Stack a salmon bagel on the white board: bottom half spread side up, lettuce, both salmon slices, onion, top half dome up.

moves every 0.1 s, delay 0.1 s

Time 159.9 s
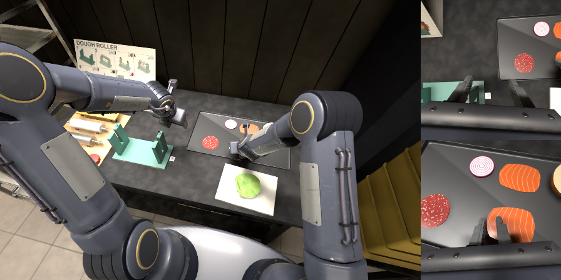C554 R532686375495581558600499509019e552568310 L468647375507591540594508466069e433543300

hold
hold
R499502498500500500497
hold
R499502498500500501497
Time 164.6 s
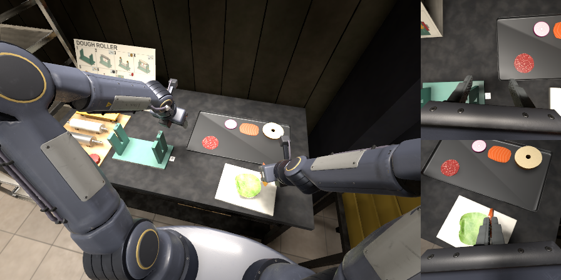C554 R549657331489584552598500520003e573538268 L468647375507591540594508466069e433543300

hold
hold
hold
hold
hold
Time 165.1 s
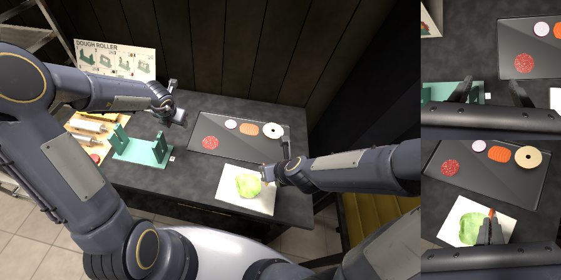C554 R549657331489584552598500520003e573538268 L468647375507591540594508466069e433543300

hold
hold
hold
hold
hold
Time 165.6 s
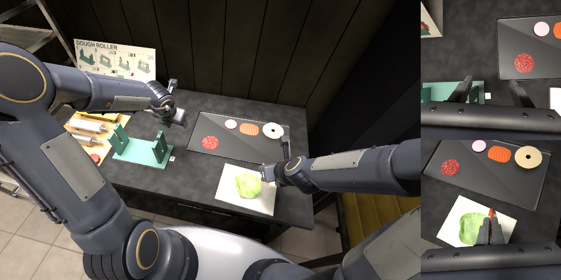C554 R549657331489584552598500520003e573538268 L468647375507591540594508466069e433543300

hold
hold
hold
hold
hold
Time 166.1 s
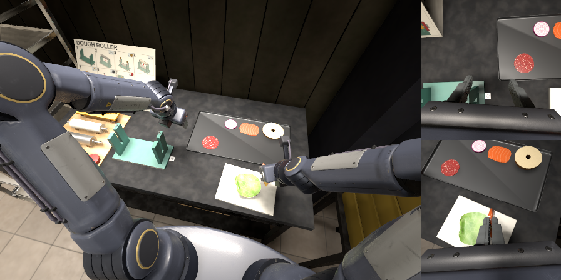C554 R549657331489584552598500520003e573538268 L468647375507591540594508466069e433543300

R499500498
R494505497
R488510496
R484514496
R482516496
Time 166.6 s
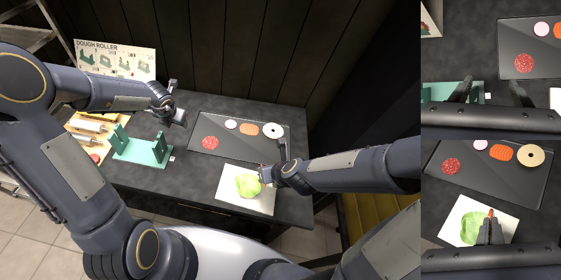C554 R546659331489584552598500520003e572540274 L468647375507591540594508466069e433543300

R480517495
R480518495
R482518495
R482519495
R482518495
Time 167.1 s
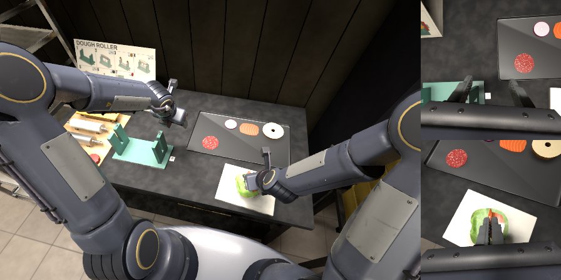C554 R537668329489585552598500520003e569545285 L468647375507591540594508466069e433543300

R482518496e483517525
R484517496
R488514497500500500527
R493507497
hold
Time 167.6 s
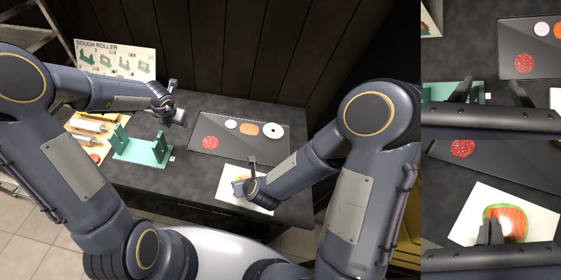C554 R529677327489585552598500520003e562554297 L468647375507591540594508466069e433543300

hold
hold
hold
hold
hold
R500492500
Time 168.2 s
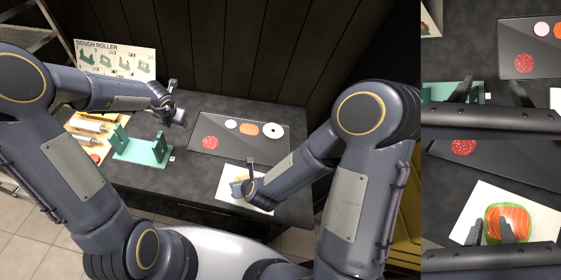C554 R528677327489585552598500520030e561554298 L468647375507591540594508466069e433543300

R501483502
R504476511501501500500
R507474523501502500497
R510482538502504500500
R512492547502504500500
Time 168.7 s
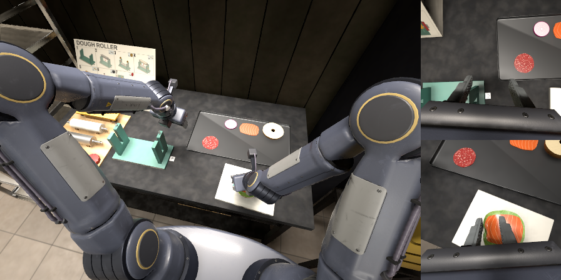C554 R530669332490584553598500519030e562547289 L468647375507591540594508466069e433543300

R513499551503505500500
R514500552503505501497e493511515
R514501551503505501500
R514500550503504500497
R513500549503505500500
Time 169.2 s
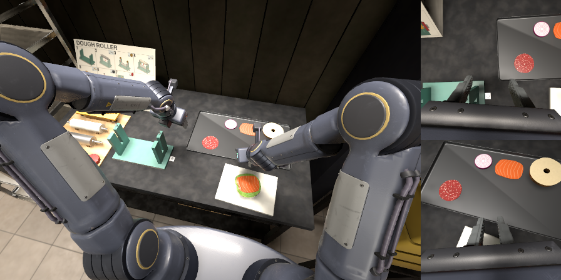C554 R536668357494582557599500510024e559550293 L468647375507591540594508466069e433543300

R511499544503504500500
R508499532503503500500
R507500522502502500500
R504500510
hold
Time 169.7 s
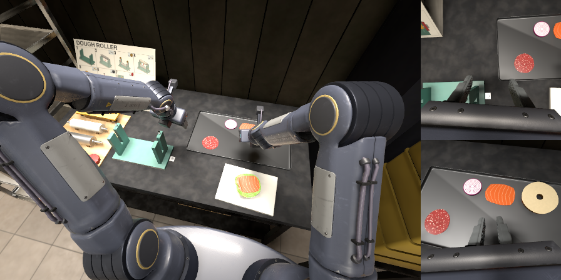C554 R541668377497580560600500504021e553556300 L468647375507591540594508466069e433543300

hold
hold
hold
R499503507
R498508517
R496515530
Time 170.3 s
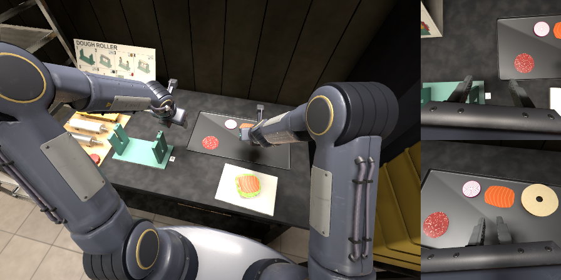C554 R541669379498579561600500504021e552557301 L468647375507591540594508466069e433543300

R495519539
R494522544500501500500
R494523542
R495522529
R498520514
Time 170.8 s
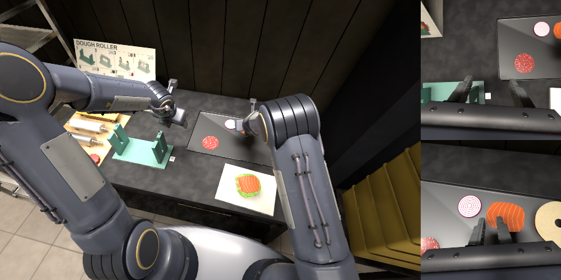C554 R539680400498580560600500503021e533577311 L468647375507591540594508466069e433543300

R501515503
R501511500
R501505499
hold
hold
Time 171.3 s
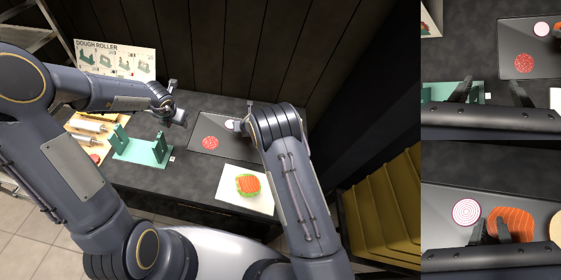C554 R538686402498579561600500503021e534581314 L468647375507591540594508466069e433543300

R500501498500500501497
hold
hold
hold
R500501498499499500497
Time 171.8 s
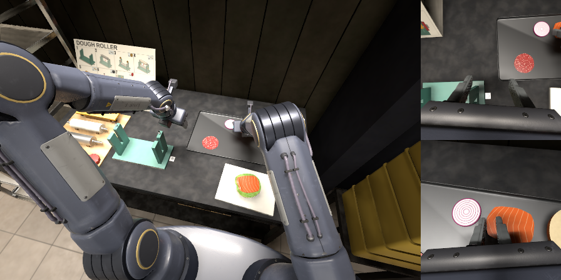C554 R538686402498579561600500503018e535581314 L468647375507591540594508466069e433543300

hold
R500501498500500500497
hold
R500501498500500500497
hold
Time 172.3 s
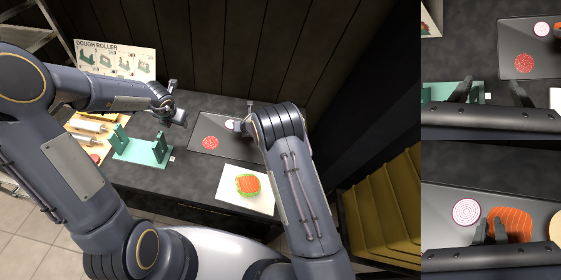C554 R538686402498579561600500503013e535581314 L468647375507591540594508466069e433543300

R500501498499500501497
hold
R500501499500500500497
R500501498500500500500
R500500498500500500504
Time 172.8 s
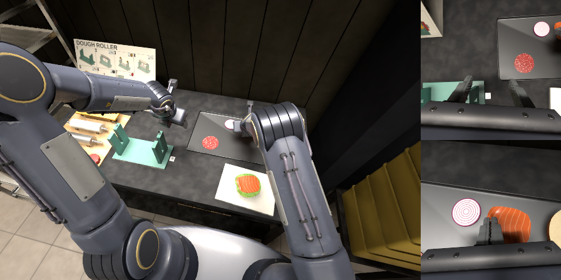C554 R538686402498579561600500503002e535581314 L468647375507591540594508466069e433543300

R502493498
R504484498
R506478499
R505479499
R503486499
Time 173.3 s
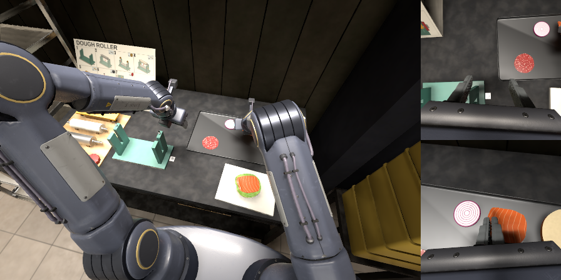C554 R540681402498579561600500503003e534578312 L468647375507591540594508466069e433543300

hold
R501499499
hold
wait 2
R501489499e500495497
R501477499499499500500
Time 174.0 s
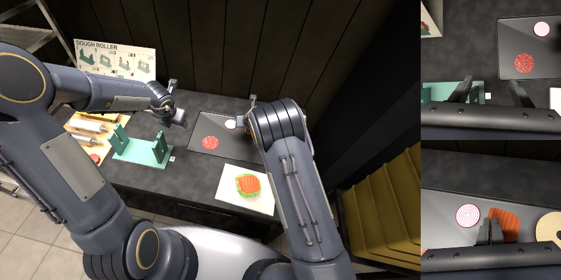C554 R540678402498579561600500503003e533576311 L468647375507591540594508466069e433543300

R500462499
R500453496499499500500
R503452483499498500500
R505460468499498500500
R507477452499497500500
